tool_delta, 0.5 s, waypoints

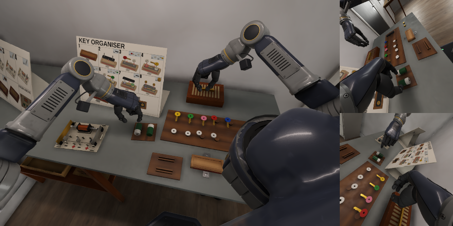R 136 406 477, -1 100 0, -99 -1 16, 13, tips 15 33 124, 23 61 125, 6 61 125, -10 40 66, -22 39 60. L -145 464 360, 0 100 -1, -100 0 -7, 21, tips 15 -22 124, 15 -72 126, 6 -43 75, -10 -40 67, -21 -39 59. Base. Head -34 50. Camera 566, 0 76 65, 100 0 0

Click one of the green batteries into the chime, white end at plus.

R500501500500500500500t500500500m500501500r500500500l500500500 L487486529500499515499t500500500i500501499m500500500r500500500l501500501 B500500500 E501500
